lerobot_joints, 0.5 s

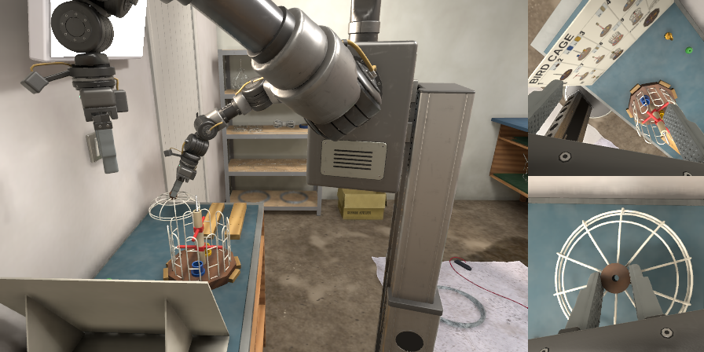R joints 82 25 -119 59 -29 4 -78, 726 -245 951, 42 25 -87, 51 -86 0, 29. L joints 140 43 -129 115 -74 31 -160, 461 340 1285, 0 0 -100, 72 -70 0, 110. Torso joints 899. Base. Camera 22 800 1451, 29 -90 -34, -95 -30 -1
{"right_j1.pos": 81.8, "right_j2.pos": 24.9, "right_j3.pos": -119.4, "right_j4.pos": 59.5, "right_j5.pos": -28.8, "right_j6.pos": 3.9, "right_j7.pos": -78.0, "right_grip.pos": 27, "left_j1.pos": 140.1, "left_j2.pos": 42.8, "left_j3.pos": -128.6, "left_j4.pos": 115.0, "left_j5.pos": -74.2, "left_j6.pos": 30.8, "left_j7.pos": -159.7, "left_grip.pos": 100, "t1.pos": 898.9, "forward.pos": 0.0, "left.pos": 0.0, "turn_left.pos": 0.0}

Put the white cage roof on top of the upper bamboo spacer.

{"right_j1.pos": 92.4, "right_j2.pos": 29.4, "right_j3.pos": -116.7, "right_j4.pos": 88.2, "right_j5.pos": -37.8, "right_j6.pos": -11.2, "right_j7.pos": -63.5, "right_grip.pos": 1, "left_j1.pos": 140.1, "left_j2.pos": 42.8, "left_j3.pos": -128.6, "left_j4.pos": 115.1, "left_j5.pos": -74.1, "left_j6.pos": 30.7, "left_j7.pos": -159.7, "left_grip.pos": 100, "t1.pos": 899.3, "forward.pos": -0.1, "left.pos": 0.0, "turn_left.pos": 0.0}
